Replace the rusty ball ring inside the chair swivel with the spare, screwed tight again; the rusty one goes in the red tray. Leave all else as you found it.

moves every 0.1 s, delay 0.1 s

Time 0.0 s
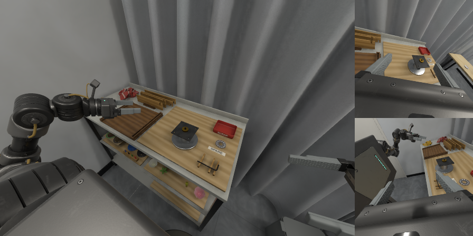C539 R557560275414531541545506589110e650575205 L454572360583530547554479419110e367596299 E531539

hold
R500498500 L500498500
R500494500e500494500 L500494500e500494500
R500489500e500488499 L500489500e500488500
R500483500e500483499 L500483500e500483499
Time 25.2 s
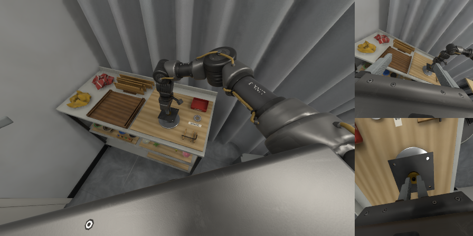C556 R485653365500600500454500411016e536559343 L376567297527530591595479479110e356590192 E487556

R500500500500554500500e501500499
R501499500500549500500
R500500500500536500500
R501500500500518500500
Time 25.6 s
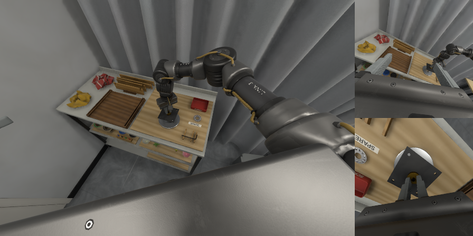C556 R485653365500600500407500464016e537561343 L376567297527530591595479479110e356590192 E487556

hold
hold
R500500500500500500484
hold
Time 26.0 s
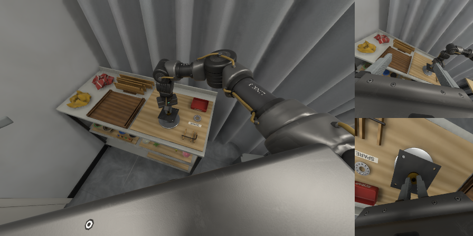C556 R485653365500600500404500473016e537561343 L376567297527530591595479479110e355590192 E487556

hold
hold
R499500500500490501500
R499500500500474500500
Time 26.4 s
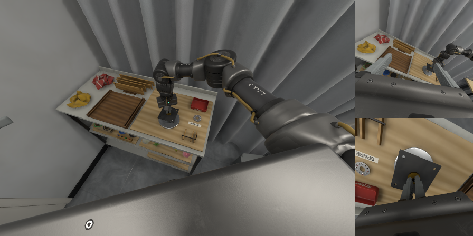C556 R485653365500600500404500472008e537561343 L376567297527530591595479479110e355590192 E487556

R499500500500459500500e497489500
R499500500500450500500
R499500500500444500500
R500500500500443500500e495485500
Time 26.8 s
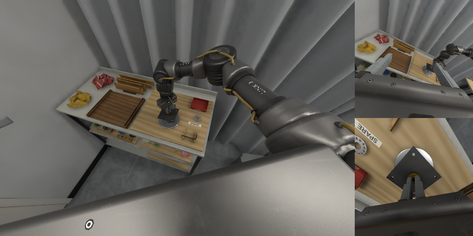C556 R485653365500600500429500430008e536558344 L376567297527530591595479479110e355590192 E487556

R500500500500443500500
R500500500500442500500
R500500500500442500500e492483498
R500500500500442500500e494488498
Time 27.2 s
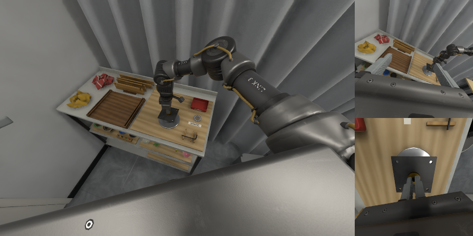C556 R485653365500600500513500401008e533550343 L376567297527530591595479479110e355590192 E487556

R500500500500443500500e497495500
R500500500500443500500e499498500
R499500501500443500500e499501500
R499500501500443500500e499502500
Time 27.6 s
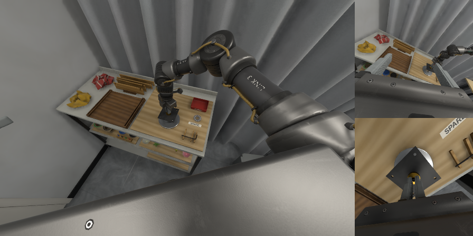C556 R485653365500600500574500433008e532549343 L376567297527530591595479479110e355590192 E487556

R499500501500442500500e499501500
R499500501500442501500e500498501
R499500501500443501500e501499500
R499500501500443500500e500500501
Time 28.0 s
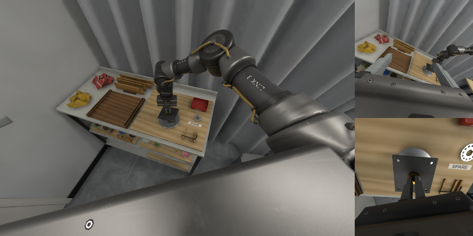C556 R485652365500600500600500508008e532549343 L376566297527530591595479479110e355590192 E487556

R499500501500443500500e501501500 Le500501501
R499500501500443501500e500498500
R499500501500442501500e500498501
R499500500500443501500e501501501
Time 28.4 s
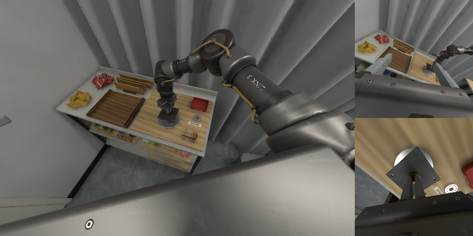C556 R485653365500600499554500584008e532549343 L376567297527530591595479479110e356591192 E487556

R499500500500443500500e500502500
R499500500500443500500e500501501
R499500500500442501500e501499501
R499500500500442501500e501499501
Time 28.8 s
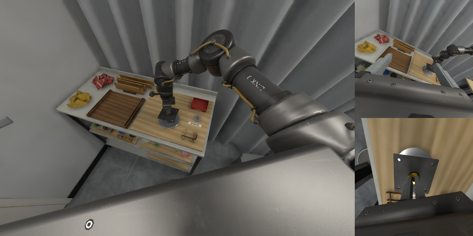C556 R485652365501600500487500599008e532549343 L376567297527530591595479479110e355590192 E487556

R499500500500445500500
R499500500500451500500e496494499
R499500500500464500500
R499500500500482500500
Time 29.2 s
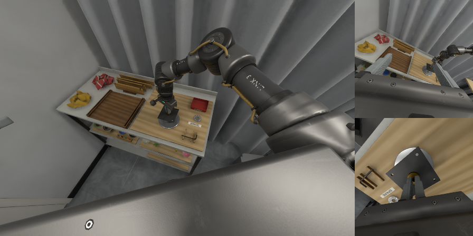C556 R485653365500600500418500557008e531547342 L376567297527530591595479479110e355591192 E487556

hold
hold
R499500500500500500510
R499500500500500500508
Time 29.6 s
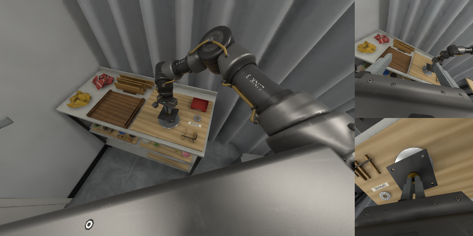C556 R485653365500600500413500549008e530546342 L376567297527530591595479479110e355590192 E487556

hold
hold
R501500500500504500500
R501500500500518500500
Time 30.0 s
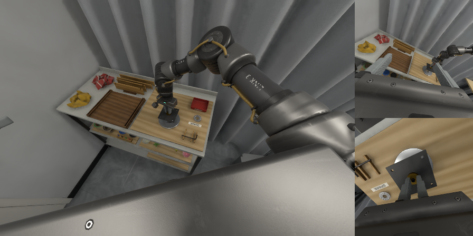C556 R485653365500600500413500550016e531546342 L376567297527530591595479479110e356590192 E487556

R501500500500534500500
R500500500500547501500
R500500500500554500500
R500500500500556500500
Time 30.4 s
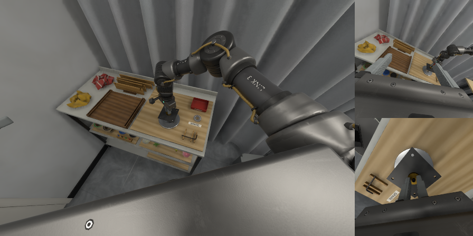C556 R485653365500600500457500590016e533551343 L376567297527530591595479479110e356590192 E487556

R501500500500557500500
R501500500500557500500
R500500500500557500500
R500500500500557500500
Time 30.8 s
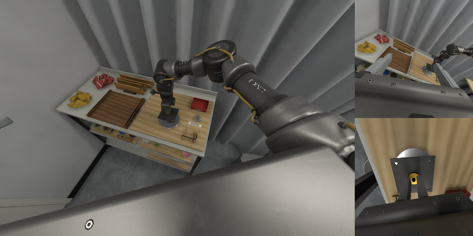C556 R485653365500600500535500594016e536557344 L376567297527530591595479479110e356590192 E487556

R500500500500557500500e503509500
R500500499500557500500e502506500
R500500500500557500500e501502500
R500500500500558500500e499498500
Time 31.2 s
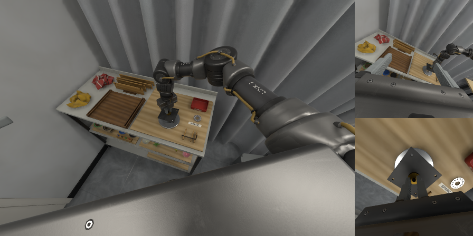C556 R485652365500600500592500539016e537560344 L376567297527530591595479479110e355590192 E487556

R500500500500558500500
R500499500500557500500e500498500
R501500499500557500500e499498501
R500500500500558500500e500500500
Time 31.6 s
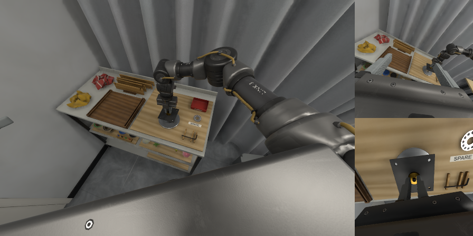C556 R485653365500600500592500460016e537559344 L376567297527530591595479479110e356590192 E487556

R500500500500558500500e499500500
R500500500500558500500e499500500
R500500500500558500500e499500500
R500500500500557500500e498499500
